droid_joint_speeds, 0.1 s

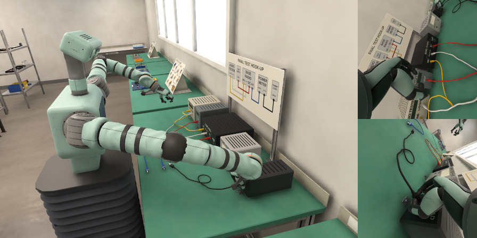R joints 80 47 -108 43 -34 69 40, 595 -276 887, 24 3 -97, -13 99 0, 3, tips 17 27 90, 16 48 91, 6 37 53. L joints 106 112 -119 125 -103 21 169, 433 371 1052, 31 10 -94, -75 63 -18, 15, tips 14 -20 91, 14 -59 92, 5 -37 62. Torso joints 295. Base. Camera 227 -964 1553, 18 89 -42, 97 -22 -7

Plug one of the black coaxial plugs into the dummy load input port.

[-0.04, -0.08, 0.00, -0.20, -0.01, 0.12, -0.08, 1.00, 0.005, 0.025, -0.015, 0.010, -0.020, -0.020, 0.000, 0.000, 0.000, 0.00, -0.01, 0.00, -0.01, 0.00, 0.00, 0.01, 0.81, 0.000, 0.000, 0.000, 0.000, 0.000, 0.000, 0.000, 0.000, 0.000, 0.000, 0.000, 0.000, 0.00]
